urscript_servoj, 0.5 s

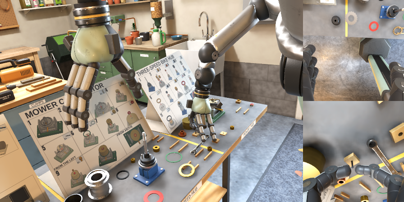R joints 99 28 -123 103 -46 1 13, 518 -78 22, 7 23 -97, -88 48 5, 6, tips 0 -13 129, 23 102 130, 0 10 130, -23 101 130. L joints 2 137 11 120 -71 46 -138, 386 398 360, -1 0 -100, 0 -100 0, 126, tips 0 76 145, 23 -74 147, 0 -74 147, -23 -74 147. Torso joints 796. Base. Camera 23 641 535, 66 -65 -39, -73 -68 -11
servoj([1.7273, 0.4815, -2.1472, 1.7980, -0.8084, 0.0216, 0.2248]) # right
rq_move(243) # right
set_thumb([0.000, -0.013, 0.129]) # right
set_index([0.023, 0.102, 0.130]) # right
set_middle([0.000, 0.010, 0.130]) # right
set_ring([-0.023, 0.101, 0.130]) # right
servoj([0.0371, 2.3940, 0.1888, 2.1002, -1.2470, 0.7965, -2.4138]) # left
rq_move(0) # left
set_thumb([0.000, 0.076, 0.145]) # left
set_index([0.023, -0.074, 0.147]) # left
set_middle([0.000, -0.074, 0.147]) # left
set_ring([-0.023, -0.074, 0.147]) # left
set_torso([0.796])
set_base([0.000, 0.000, 0.0000])

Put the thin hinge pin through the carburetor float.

rq_move(255) # right
set_thumb([0.000, -0.007, 0.128]) # right
set_index([0.023, 0.103, 0.129]) # right
set_middle([0.000, 0.004, 0.131]) # right
set_ring([-0.023, 0.103, 0.129]) # right
set_base([0.000, 0.000, -0.0001])
